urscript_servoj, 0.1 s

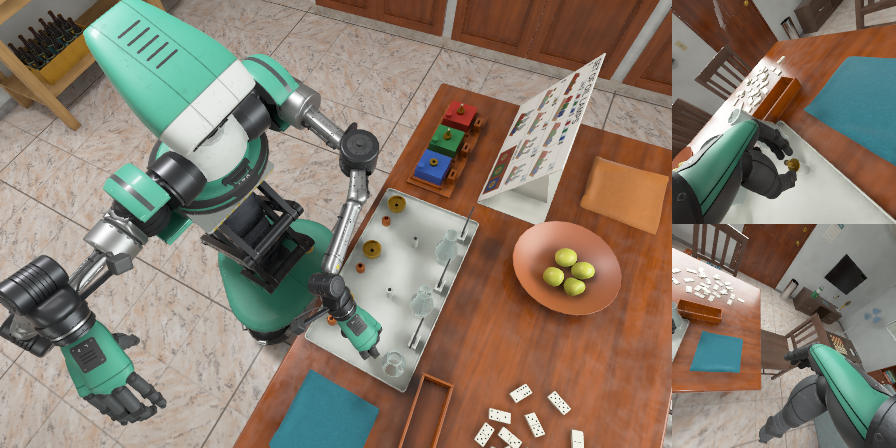R joints 105 82 -39 110 -99 115 -142, 398 -418 435, 0 0 -100, 94 -34 0, 96, tips 15 -12 123, 21 106 124, 4 106 125, -13 107 122, -28 104 102. L joints 93 2 -91 72 48 -71 68, 593 -128 80, -1 1 -100, -99 16 1, 21, tips 15 -28 124, 24 -63 126, 6 -65 125, -10 -40 66, -22 -39 59. Torso joints 183. Base. Camera 755 -260 1092, -36 31 -88, 78 62 -10
servoj([1.8349, 1.4341, -0.6770, 1.9257, -1.7238, 2.0056, -2.4735]) # right
rq_move(0) # right
set_thumb([0.015, -0.012, 0.123]) # right
set_index([0.021, 0.106, 0.124]) # right
set_middle([0.004, 0.106, 0.125]) # right
set_ring([-0.013, 0.107, 0.122]) # right
set_little([-0.028, 0.104, 0.102]) # right
servoj([1.6193, 0.0355, -1.5809, 1.2644, 0.8374, -1.2333, 1.1904]) # left
rq_move(198) # left
set_thumb([0.015, -0.028, 0.124]) # left
set_index([0.024, -0.063, 0.126]) # left
set_middle([0.006, -0.065, 0.125]) # left
set_ring([-0.010, -0.040, 0.066]) # left
set_little([-0.022, -0.039, 0.059]) # left
set_torso([0.183])
set_base([0.000, 0.000, 0.0000])

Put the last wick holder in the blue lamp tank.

servoj([1.6067, 0.0336, -1.5874, 1.2581, 0.8247, -1.2216, 1.1951]) # left
rq_move(218) # left
set_thumb([0.015, -0.031, 0.124]) # left
set_index([0.024, -0.057, 0.125]) # left
set_middle([0.006, -0.060, 0.125]) # left
set_little([-0.021, -0.039, 0.059]) # left
set_base([0.000, 0.000, 0.0002])
